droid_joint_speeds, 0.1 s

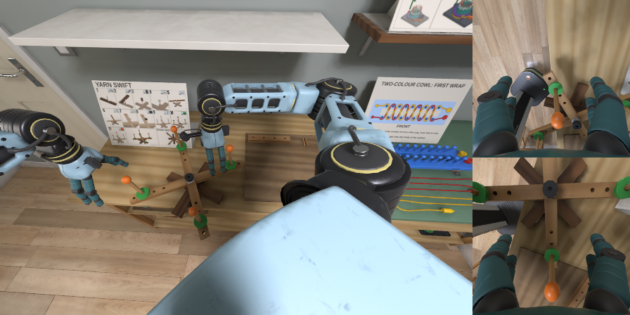R joints 66 63 -69 123 -98 89 -101, 407 -205 190, 3 11 -99, 93 -36 -1, 112, tips 19 -67 131, 19 66 131, -19 66 131, -19 -66 131. L joints 94 24 -99 78 -85 84 3, 537 97 201, -1 1 -100, 64 -77 -1, 112, tips 19 66 131, 19 -66 131, -19 -66 131, -19 66 131. Torso joints 750. Base. Head -42 55. Camera 109 -50 640, 43 -38 -82, -67 -75 0

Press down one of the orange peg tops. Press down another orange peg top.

[-0.14, 0.04, -0.14, -0.09, -0.21, 0.03, 0.31, 0.00, 0.000, 0.000, 0.000, 0.000, 0.000, 0.000, 0.000, 0.000, 0.000, 0.000, 0.000, 0.000, -0.18, -0.08, -0.10, 0.04, -0.14, -0.19, 0.14, 0.00, 0.000, 0.000, 0.000, 0.000, 0.000, 0.000, 0.000, 0.000, 0.000, 0.000, 0.000, 0.000, 0.000, 0.000, 0.000, 0.00, 0.00, 0.00]
